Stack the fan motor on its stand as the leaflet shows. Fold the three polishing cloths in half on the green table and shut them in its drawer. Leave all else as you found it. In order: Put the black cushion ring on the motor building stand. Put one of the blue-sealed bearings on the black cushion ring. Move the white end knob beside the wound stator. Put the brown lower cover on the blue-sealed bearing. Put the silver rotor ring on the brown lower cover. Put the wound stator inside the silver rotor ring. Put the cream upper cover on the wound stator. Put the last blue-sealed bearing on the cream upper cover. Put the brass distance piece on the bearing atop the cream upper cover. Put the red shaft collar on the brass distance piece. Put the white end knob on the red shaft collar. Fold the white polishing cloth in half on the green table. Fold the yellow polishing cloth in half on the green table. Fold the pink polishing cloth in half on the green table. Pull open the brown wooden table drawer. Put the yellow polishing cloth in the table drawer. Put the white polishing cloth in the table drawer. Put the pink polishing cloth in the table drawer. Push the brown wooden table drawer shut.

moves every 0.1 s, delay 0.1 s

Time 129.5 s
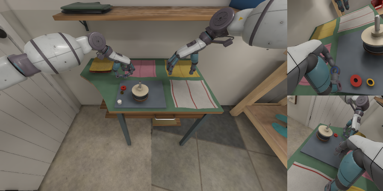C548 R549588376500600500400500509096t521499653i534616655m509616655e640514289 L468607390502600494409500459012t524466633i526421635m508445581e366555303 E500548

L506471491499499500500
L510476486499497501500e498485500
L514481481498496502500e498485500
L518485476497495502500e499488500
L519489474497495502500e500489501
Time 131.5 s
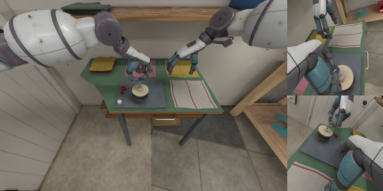C548 R549588376500600500400500509096t521499653i534616655m509616655e640514289 L493588355497599486418490444012t524466633i526421635m508445581e367541306 E500548

L499505501
L500506500
L500507500
L500507500
L500507500501500500500
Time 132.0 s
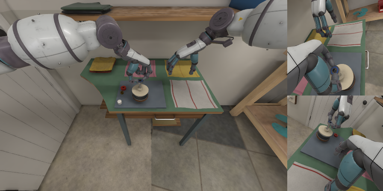C548 R549588376500600500400500509096t521499653i534616655m509616655e640514289 L493591356497599486418490444012t524466633i526421635m508445581e367543306 E500548

L500507500
hold
L500501500
hold
hold
L500502500
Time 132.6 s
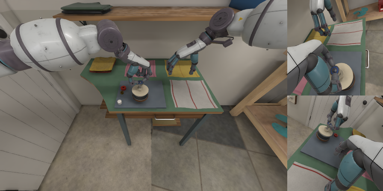C548 R549588376500600500400500509096t521499653i534616655m509616655e640514289 L493593356497599487418490444012t524466633i526421635m508445581e367544305 E500548

L500505500
L500508500
L500510500
L500511500e500502500
L500511500
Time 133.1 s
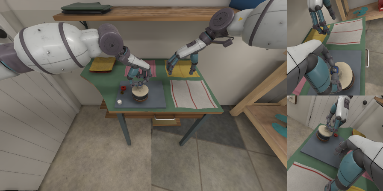C548 R549588376500600500400500509096t521499653i534616655m509616655e640514289 L493597356497599487418490444012t524466633i526421635m508445581e367546305 E500548

L500508500
L500506499
L500503500
L500501500
hold
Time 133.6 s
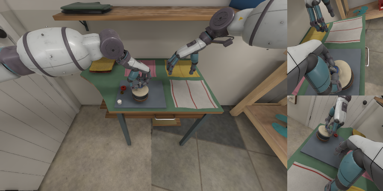C548 R549588376500600500400500509096t521499653i534616655m509616655e640514289 L493600355497599487418490444012t524466633i526421635m508445581e367547305 E500548

hold
Lt500499499i500502499
Lt499500500i500501500
Lt500501500i500499500
hold
Lt501502500i500498500
Lt500502500
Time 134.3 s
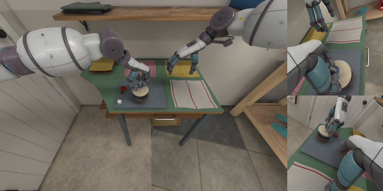C548 R549588376500600500400500509096t521499653i534616655m509616655e640514289 L493600355497599487418490444014t524467633i526419635m508445581e367547305 E500548

Lt500505500i499494500m500500503
Lt500507500i499492500m500500507
Lt500504500m500500508
Lm500500507
hold
Lm500500503
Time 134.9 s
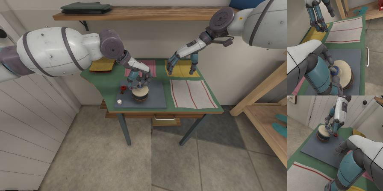C548 R549588376500600500400500509096t521499653i534616655m509616655e640514289 L493600355497599487418490444025t524474633i525411635m508446590e367547305 E500548

hold
hold
L500492500
L500483500
L500473500
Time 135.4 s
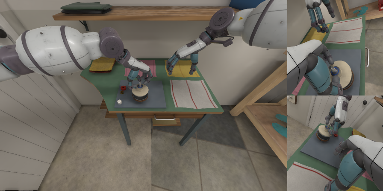C548 R549588376500600500400500509096t521499653i534616655m509616655e640514289 L493598355497599487418490444025t524473633i525411635m508446593e367546305 E500548

L499468500t500499500e500484501
L493470503500502499500e496485497
L485480506501505499500t500498500i500502500
L475492510501508499500t500498499i500502499m500500499
R499500500 L468501512502511498500t500499500i500502500m500500501
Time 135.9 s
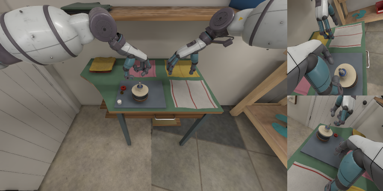C548 R549588376500600500400500509096t521499653i534616655m509616655e640514289 L489585357497599488415492448023t524472633i525412635m508446593e365540304 E500548

L465504514502512497500i500501500m500500501
L465505514502512497500t500498499i501503499m500500498e485508484
L465504514502512498500t499498500i500502500m500500499e486506485
L466506513502511498500t500499500i500501500e488506487
L472513511502509498500t500498500i500503500m500500498
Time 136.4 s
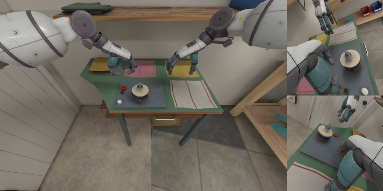C548 R549588376500600500400500509096t521499653i534616655m509616655e640514289 L471587365500600493405498467019t524470633i525415635m508446592e357545295 E500548

L480519509502506499500t500498500i500501500m500500501
L490528504501504500500t500499500i500502500m500500501
L497534501i500499500m500500502
L500538500
L500538500e501513498
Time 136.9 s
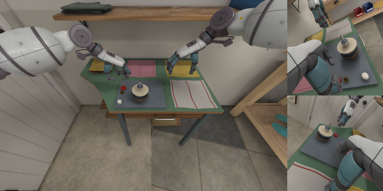C548 R549588376500600500400500509096t521499653i534616655m509616655e640514289 L463600367501600495403500476017t524468633i526416635m508446593e354551291 E500548

L500538500e501512498
L500536500e501513498
L500530500e501511499
L500521500
L500511500
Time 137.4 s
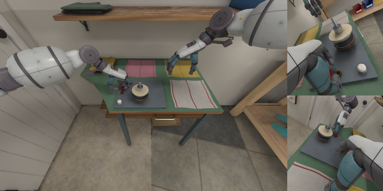C548 R549588376500600500400500509096t521499653i534616655m509616655e640514289 L463618368501600495403500475017t524468633i526416635m508446593e354558290 E500548

hold
hold
hold
L500502500
L500504500
L501506500
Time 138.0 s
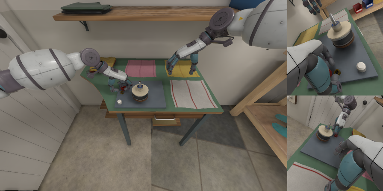C548 R549588376500600500400500509096t521499653i534616655m509616655e640514289 L463620368501600495403500475017t524468633i526416635m508446593e355560290 E500548

L501507500
L500508500
L500508500
L500506500
L500505500
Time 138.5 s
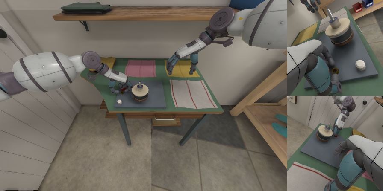C548 R549588376500600500400500509096t521499653i534616655m509616655e640514289 L464624368501600495403500475017t524468633i526416635m508446593e355561290 E500548

L500502500500499500500
hold
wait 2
Lt500499500i500501500
Lt500495500i500504500
Li500504500
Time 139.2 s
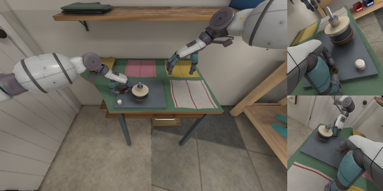C548 R549588376500600500400500509096t521499653i534616655m509616655e640514289 L464625368501600495403500475017t524468633i526416635m508446593e355562290 E500548

Li501504500
Li501504500
Lt500499500i501504500
Lt500498500i500504500
Lt500497500i500504500
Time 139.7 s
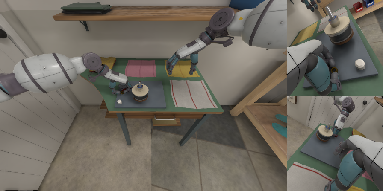C548 R549588376500600500400500509096t521499653i534616655m509616655e640514289 L464625368501600495403500475008t524463633i527422635m508446593e355562290 E500548

Lt500497500i500504500
Lt500501500i500501500
Lt500499499i500501499m500500498
L500501500m500501496
Lt500496499i500503499
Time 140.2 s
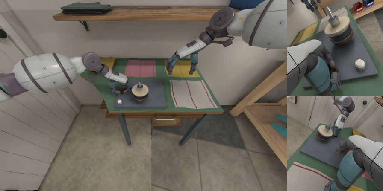C548 R549588376500600500400500509096t521499653i534616655m509616655e640514289 L464625368501600495403500475006t524462633i527425635m508446593e355562290 E500548

Lm500500496
Lm500500496
Lt501498499m500500496
Lm500500497
L500500500m500499498
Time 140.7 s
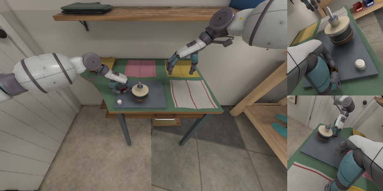C548 R549588376500600500400500509096t521499653i534616655m509616655e640514289 L464625368501600495403500475004t524461633i527426635m509446586e355562290 E500548

L500497500
L500494500
L500492500
L500493500t500497499m500500499
L500493500
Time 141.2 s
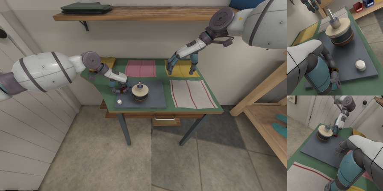C548 R549588376500600500400500509096t521499653i534616655m509616655e640514289 L464623368501600495403500475005t524461633i527426635m509445584e355561290 E500548

L500493500i500503499
L500492500t500497500e500495501
L500492500e500493502
L500492500
L500493500
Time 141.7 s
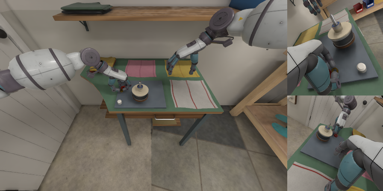C548 R549588376500600500400500509096t521499653i534616655m509616655e640514289 L464619368501600495403500475004t524460633i527427635m509445583e355559290 E500548

hold
hold
hold
L500494500m500500501
L500487500m500500502
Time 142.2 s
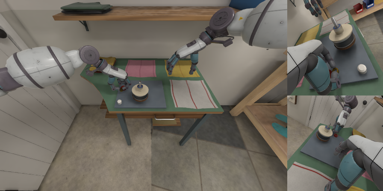C548 R549588376500600500400500509096t521499653i534616655m509616655e640514289 L464617368501600495403500475004t524460634i527427635m509445583e354558291 E500548

L500480500
L500475500
L500472500
L500473500e500487502
L500473500e501487503
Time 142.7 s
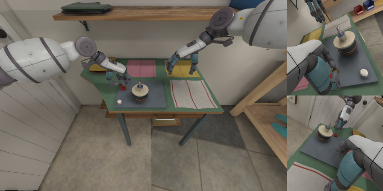C548 R549588376500600500400500509096t521499653i534616655m509616655e640514289 L464606368501600495403500474004t524460634i527427635m509445585e354555291 E500548

L502473499499500500500e501488503
L506477497498496500500e501490503
L511479496498492500500e501490503
L516482494497489500500e502489504
L520484493496486499500
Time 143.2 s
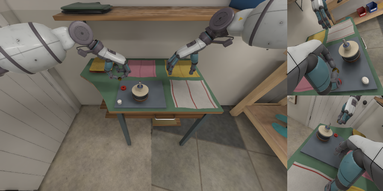C548 R549588376500600500400500509096t521499653i534616655m509616655e640514289 L466593366501600493405499469004t524460634i527427635m509445585e354549292 E500548

L521485492496485499500
L521486492496485499500
L522487492496486500500
L523490491496488500500
L523495490t501496498
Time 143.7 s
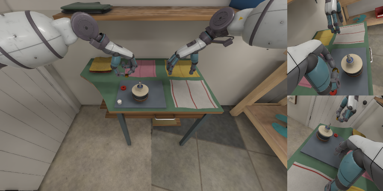C548 R549588376500600500400500509096t521499653i534616655m509616655e640514289 L477585362505599486416497446004t524460634i527427635m509445585e357543295 E500548

L524499490500498499500m500500499e509496509
L524502490t500497498
L523504490t500498499
L519508492m500500501
L512507495
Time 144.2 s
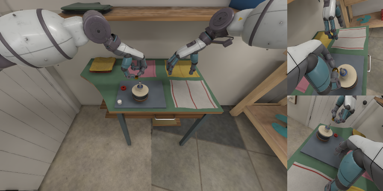C548 R549588376500600500400500509096t521499653i534616655m509616655e640514289 L490585357506599485420496441003t524460633i527427635m509445584e362542301 E500548

L506504498
hold
L500500500
hold
hold
L499502500502500499500
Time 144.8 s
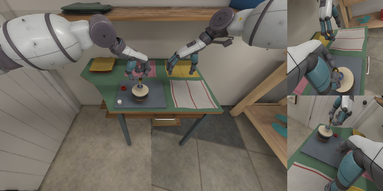C548 R549588376500600500400500509096t521499653i534616655m509616655e640514289 L493587356506599485420496441004t524460633i527427635m509445585e364543302 E500548

L499504500505500498500
L499506500
L499506500
L500507500
L500507500
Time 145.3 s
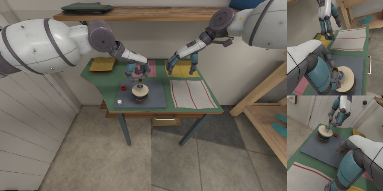C548 R549588376500600500400500509096t521499653i534616655m509616655e640514289 L493590356508599489420500441003t524460633i527427635m509445585e362545301 E500548

L500507500
L500506500
L500504500e498498499
hold
hold
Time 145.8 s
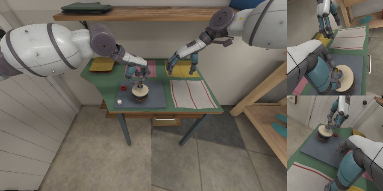C548 R549588376500600500400500509096t521499653i534616655m509616655e640514289 L493592356508599489420500441003t524460633i527427635m509445585e362546301 E500548

hold
L500503500
L500506500
L500505500
hold
L500500500
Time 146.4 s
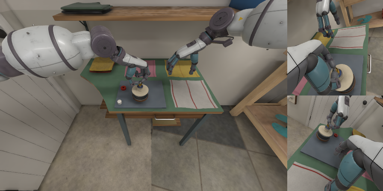C548 R549588376500600500400500509096t521499653i534616655m509616655e640514289 L493594356508599489420500441003t524460633i527427635m509445585e362547301 E500548

hold
Li500502499
Lt500499500i500501500
Lt500501500i500499500
hold
Lt500502500i500498500
Lt500504500i499495500m500500504
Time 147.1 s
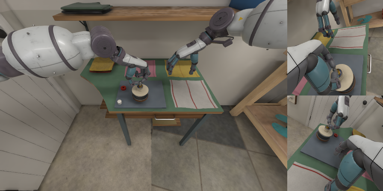C548 R549588376500600500400500509096t521499653i534616655m509616655e640514289 L493594356508599489420500441005t524461633i527426635m509445585e362547301 E500548

Lt500507500i499492500m500500506
Li499492500m500500506
Lt500503500
Lm500500502
hold
Lm500500501
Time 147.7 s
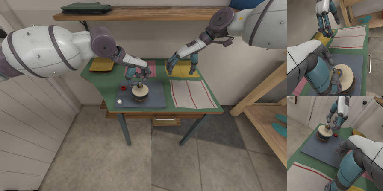C548 R549588376500600500400500509096t521499653i534616655m509616655e640514289 L493594356508599489420500441016t524467633i525416635m509446593e362547301 E500548

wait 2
L500492500
L499484501
L497477502
L493477505500501500500t500502500i500498500
L485485512501502501500
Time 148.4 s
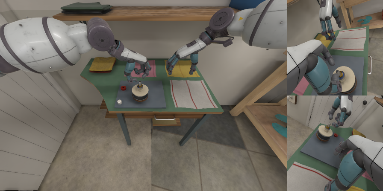C548 R549588376500600500400500509096t521499653i534616655m509616655e640514289 L492587356508599489419500441016t524467633i525416635m509446593e362544301 E500548

L477495518502503501500e493496493
L473502521502503501500t500502500i500498500e491499491
L471503522502503501500e491501491
L471505522501504502500t500503500i499497500
L472504522502504502500t500502500i499499500
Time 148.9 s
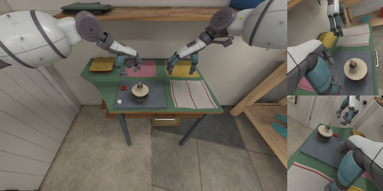C548 R549588376500600500400500509096t521499653i534616655m509616655e640514289 L479585366506600492416501445021t524470633i525413635m509446593e358543297 E500548

L472504522502503502500t500504500i499497500
L472505521502503501500t500502500i500499500
L478512517502503501500t500503500i500497500
L485520512e499506498
L493528506e499507498
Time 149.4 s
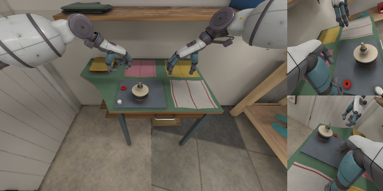C548 R549588376500600500400500509096t521499653i534616655m509616655e640514289 L466590377504600495413501451027t524474633i525409635m509446593e356546294 E500548

L497534502500500501500e499510498
L500537500
L501537500
L500537500
L500535500
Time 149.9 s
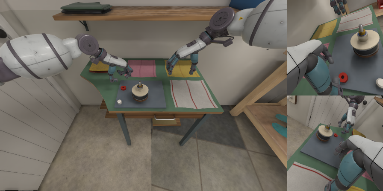C548 R549588376500600500400500509096t521499653i534616655m509616655e640514289 L464608378502600495413500451028t524475633i525408636m509446593e356552293 E500548

L500529500e501509499
L500521500
L500511500
hold
hold
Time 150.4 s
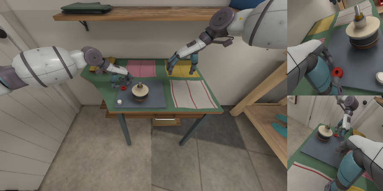C548 R549588376500600500400500509096t521499653i534616655m509616655e640514289 L464620378503600495413500450028t524475633i525408636m509446593e356557293 E500548

hold
L499501500
L499503500
L500506500
L500508500
L500509500501501500500
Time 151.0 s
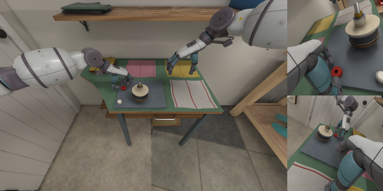C548 R549588376500600500400500509096t521499653i534616655m509616655e640514289 L464621378503600495413500450028t524475633i525408636m509446593e356558293 E500548

L500508500
L500506500
L500504500
L500503500
hold
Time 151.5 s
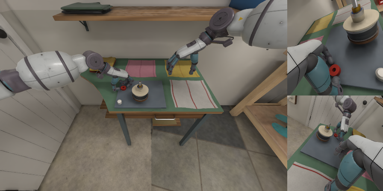C548 R549588376500600500400500509096t521499653i534616655m509616655e640514289 L464625378503600496413500451028t524475633i525408636m509446593e357560293 E500548

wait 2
Lt500497500i500504500
Lt500495500i500505500
Li500505500
Lt500496500i501505500
Li501505500
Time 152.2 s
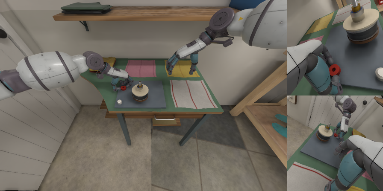C548 R549588376500600500400500509096t521499653i534616655m509616655e640514289 L464625378503600496413500451022t524471633i525413636m509446593e357560293 E500548

Lt500498500i501505500
Lt500502499i500501499
Lt500499499i500502498m500500498
Lm500501496
Lt500497499i500503499
